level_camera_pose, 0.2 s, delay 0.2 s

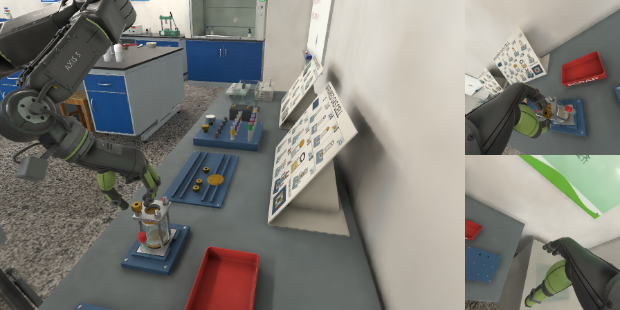R -298 44 40, 0 100 0, 90 0 -44, 96, tips 15 -12 123, 21 106 124, 4 106 125, -13 107 122, -28 104 102. L -182 325 408, 4 99 13, -94 8 -32, 26, tips 14 -26 124, 23 -67 125, 7 -67 125, -10 -40 66, -22 -39 59. Base. Camera 467, 1 48 88, 100 -1 0
R425511260500600500590500456096t500500500i500500500m500500500r500500500l500500500 L454581352504599513406508468026t500500500i500500500m500500500r500500500l500500500 B500500500

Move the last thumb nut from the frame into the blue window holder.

R426511261 L454581353512599504416508553026l501501499
